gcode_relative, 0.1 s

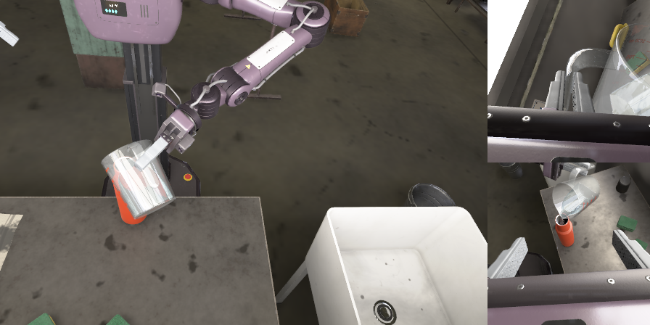R 496 -184 541, 17 72 -68, 97 -24 -1, 110. L 614 74 393, 77 -62 -17, -39 -23 -89, 10. Camera 1054 153 944, -62 18 -76, 10 98 15

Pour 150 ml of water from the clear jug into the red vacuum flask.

T2 G91 G1 X4.4 Y2.0 Z-4.6 A-1.5 B1.7 C0.0 S0.0
